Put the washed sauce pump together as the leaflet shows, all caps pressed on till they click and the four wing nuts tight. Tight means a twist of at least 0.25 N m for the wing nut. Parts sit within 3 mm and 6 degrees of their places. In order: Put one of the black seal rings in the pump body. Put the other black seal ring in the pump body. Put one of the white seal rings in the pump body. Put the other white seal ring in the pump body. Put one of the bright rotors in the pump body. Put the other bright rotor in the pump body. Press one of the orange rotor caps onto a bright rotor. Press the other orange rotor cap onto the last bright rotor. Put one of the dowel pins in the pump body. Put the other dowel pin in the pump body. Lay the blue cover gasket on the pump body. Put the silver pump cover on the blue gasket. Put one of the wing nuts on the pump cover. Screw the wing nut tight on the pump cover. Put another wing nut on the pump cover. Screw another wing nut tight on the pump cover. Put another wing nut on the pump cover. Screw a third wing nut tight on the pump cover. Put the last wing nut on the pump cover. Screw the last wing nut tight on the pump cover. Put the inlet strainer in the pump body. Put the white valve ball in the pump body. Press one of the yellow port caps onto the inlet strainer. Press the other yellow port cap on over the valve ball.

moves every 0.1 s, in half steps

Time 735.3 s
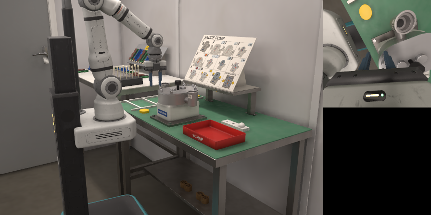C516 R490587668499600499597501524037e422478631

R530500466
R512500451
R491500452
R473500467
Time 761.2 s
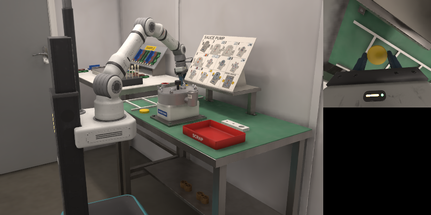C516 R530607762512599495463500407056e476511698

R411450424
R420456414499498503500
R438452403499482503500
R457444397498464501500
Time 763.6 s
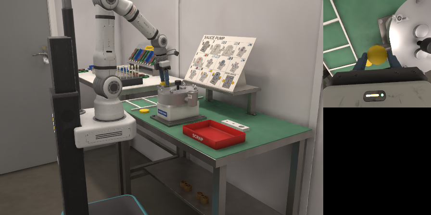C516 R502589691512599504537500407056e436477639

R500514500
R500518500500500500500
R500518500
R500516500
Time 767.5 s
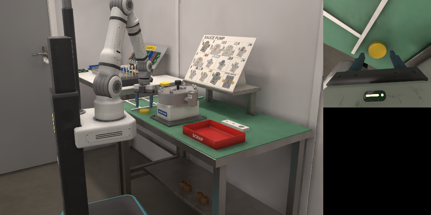C516 R471624696496599486596500472071e451484666

R502514499
R502530499
R502532499
R500522500500500500477
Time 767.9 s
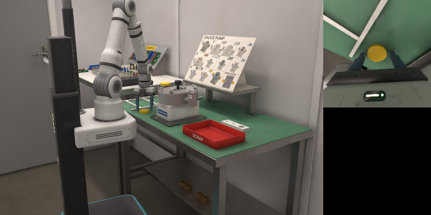C516 R471628696496599486596500472071e453486671

R500510500
hold
hold
hold
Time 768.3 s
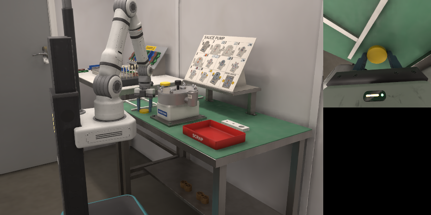C516 R471630696496599486596500472057e454486672

hold
R500496500
R501480496
R502460489500500500490
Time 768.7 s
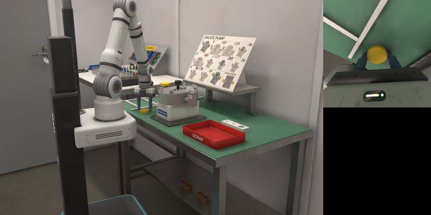C516 R472628696496599486596500472056e453486670

R506430476
R512406462
R515392452
R518388449498502501500
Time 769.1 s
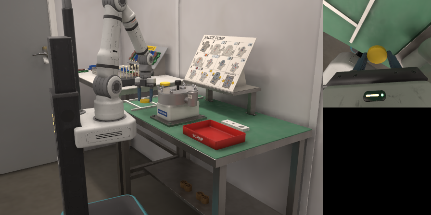C516 R474610689496599487596501472056e442479650

R522386450498514501500
R529388445498526501500
R539394442498538501500
R549402440498546501500
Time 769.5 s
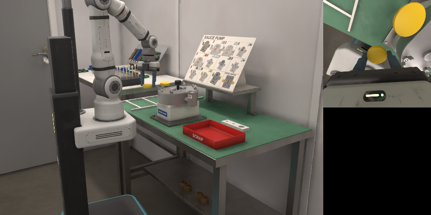C516 R480587678493599488590501456056e427478632

R568418440497550499500
R586438437497552499500
R601462438498550501500
R608482440498546501500
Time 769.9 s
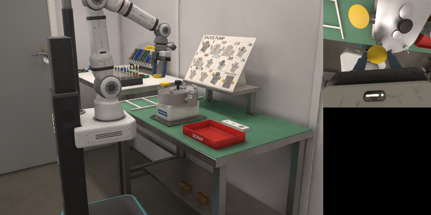C516 R496573665489599491568502427056e426478634

R609498436497536499500
R609508431497524499500
R604516422499514498500
R598522418
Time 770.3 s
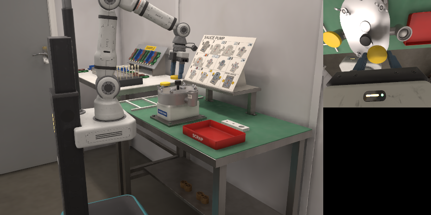C516 R518574651487599494553502415056e442478639

R587536424
R578548438
R554550461
R530542483
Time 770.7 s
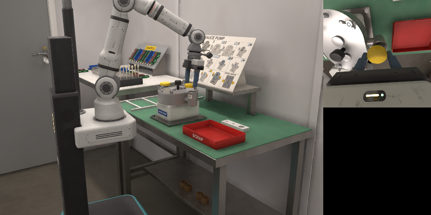C516 R533583639487599494552502415056e458481638

R511526494
hold
hold
hold
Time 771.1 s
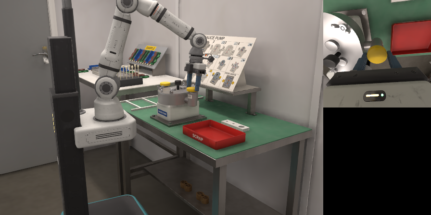C516 R535586638488599493553501415056e461482638

R501502502
R501506502
R500512500
R500516500
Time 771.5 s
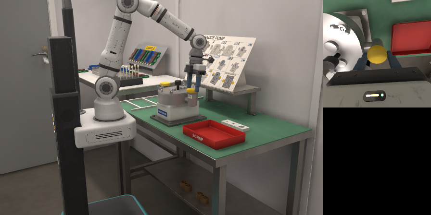C516 R535588638488599493553501415056e462482638

R500516500
R500516500
R500514500
R500518500
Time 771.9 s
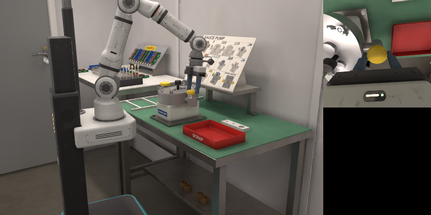C516 R535589638488599493553501415056e463482638

hold
hold
R500506500
R500498500
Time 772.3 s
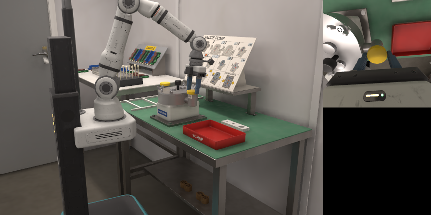C516 R535589638488599493553501415056e463482638

R500496500
hold
hold
R500500500
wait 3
R500500500500500500510
hold
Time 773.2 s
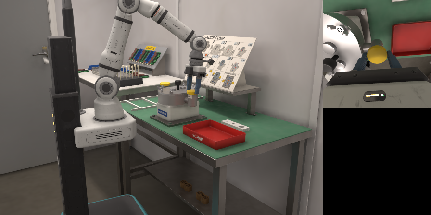C516 R535589638488599493553500415060e463482638

hold
hold
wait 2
R500482500
R497464499
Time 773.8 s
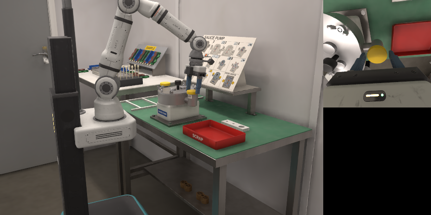C516 R535588638488599493553501415066e462482638

R489442493
R481428488
R475424483
R475434483
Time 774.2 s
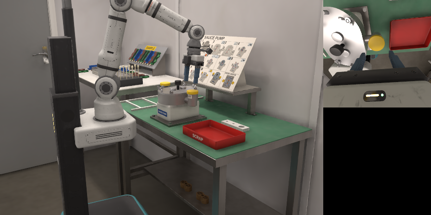C516 R532574636488599493553500415066e453479637

R481456488
R487478494
R495492498
hold
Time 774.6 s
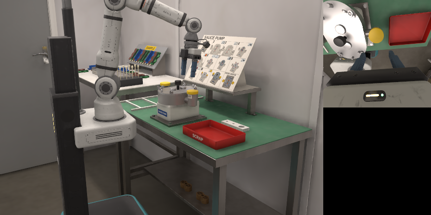C516 R529568634488599493553501415066e448479637

hold
hold
hold
hold
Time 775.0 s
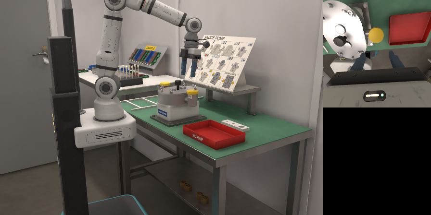C516 R529568634488599493553501415066e448479637

hold
hold
hold
hold
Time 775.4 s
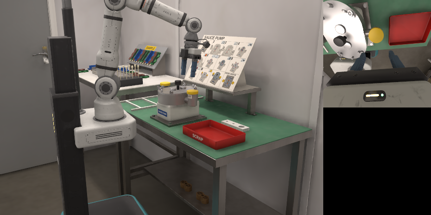C516 R529568634488599493553501415066e448479637

done
